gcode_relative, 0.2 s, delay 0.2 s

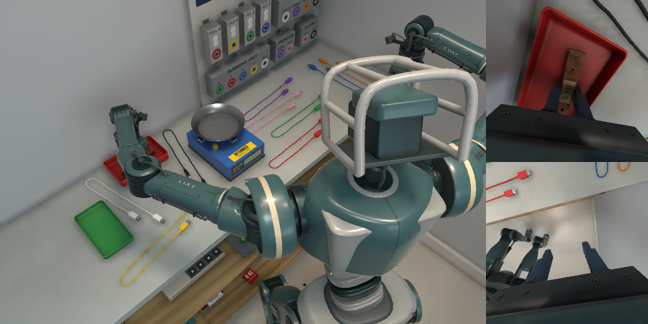R 463 -343 211, 0 0 -100, 49 -87 -1, 58. L 538 526 22, 0 0 -100, -75 -66 0, 23. Base. Camera -384 357 1003, 64 -14 -76, -23 -97 -2

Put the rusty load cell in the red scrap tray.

T2 G91 G1 X0.0 Y0.0 Z0.0 A0.0 B0.0 C0.0 S46.3
